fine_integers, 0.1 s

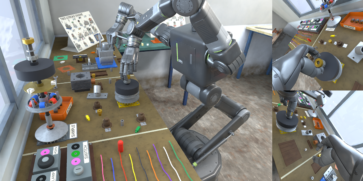R 394 -282 205, 0 0 -100, 91 42 0, 11, tips 15 28 124, 15 65 125, 6 43 74, -10 40 66, -21 39 59. L 440 -27 145, 1 0 -100, -66 -75 0, 37, tips 15 -21 125, 24 -72 125, 6 -73 125, -10 -41 66, -21 -39 60. Base. Camera 779 758 555, -39 -78 -50, -90 44 1
39381,-28195,20479,-16909,-26471,-83,1087,1496,2833,12416,1516,6527,12539,630,4313,7441,-1002,3984,6578,-2105,3868,5936,44032,-2715,14517,-29393,11069,-99,3685,1512,-2085,12462,2396,-7235,12535,590,-7306,12513,-981,-4071,6571,-2148,-3871,5978,0,0,0

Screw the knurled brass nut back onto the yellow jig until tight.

39379,-28190,20492,-16904,-26472,-79,1123,1505,2811,12419,1499,6504,12534,624,4308,7445,-1008,3990,6595,-2073,3870,5934,43938,-2699,14301,-31277,2902,55,2742,1502,-2546,12461,2397,-6736,12537,591,-6859,12514,-984,-4070,6526,-2127,-3868,5988,-1,1,0
